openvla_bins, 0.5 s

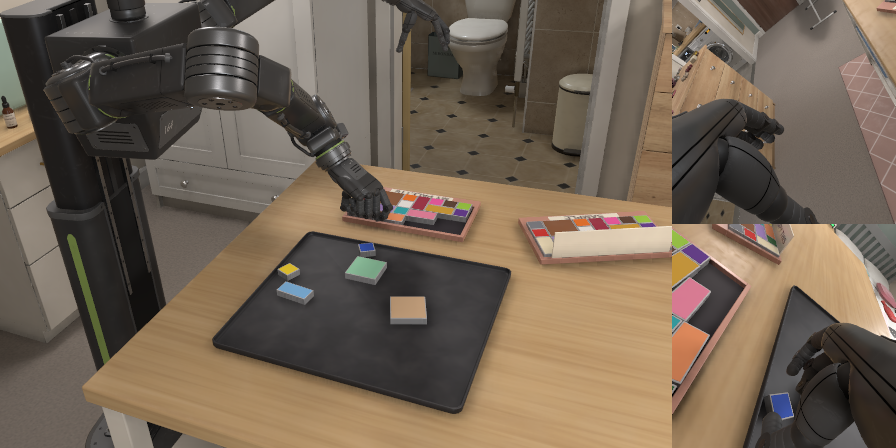R 54 -9 1182, 6 86 50, 82 24 -51, 24, tips 13 13 91, 13 63 92, 6 36 62, -8 34 55, -18 33 50. L 190 -389 1449, 5 86 51, -100 3 5, 81, tips 13 10 103, 18 -89 104, 3 -90 105, -11 -90 102, -24 -88 86. Base. Camera 1496, -5 -86 -50

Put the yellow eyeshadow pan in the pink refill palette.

55 157 88 130 155 143 62 128 131 127 128 126 127 127 128 128 128 129 128 128 128 128 128 128 128 128 128 128 255 128 128 128 128 128 128 128 128 128 128 128 128 128 128 128 128 128 128
